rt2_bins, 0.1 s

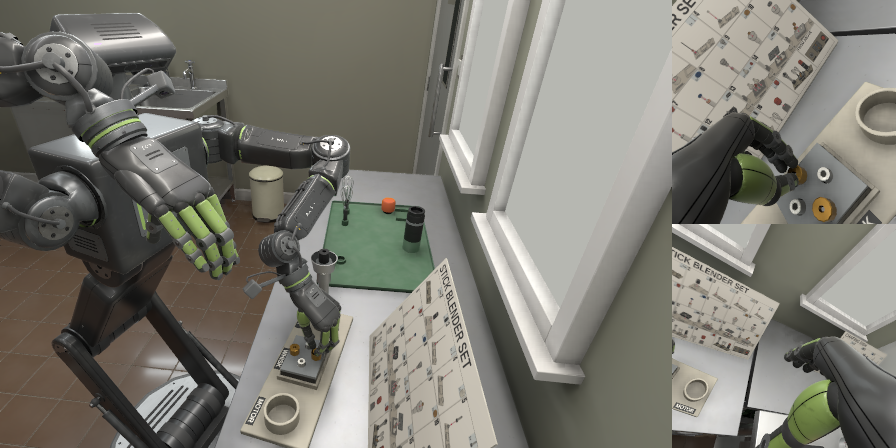R 393 -245 443, 0 0 -100, 100 0 0, 96, tips 15 -12 123, 21 106 124, 4 106 125, -13 107 122, -28 104 102. L 463 -23 78, 0 -1 -100, -98 17 0, 5, tips 15 -38 125, 24 -56 125, 7 -59 128, -9 -40 66, -21 -39 60. Base. Camera 709 -551 721, -32 80 -51, 92 39 3

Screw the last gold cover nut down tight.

0 128 128 128 128 128 128 0 128 128 128 128 128 128 128 128 128 128 128 128 128 128 128 128 128 128 128 128 167 245 128 128 128 128 128 128 128 129 128 128 128 128 128 128 128 128 128 128
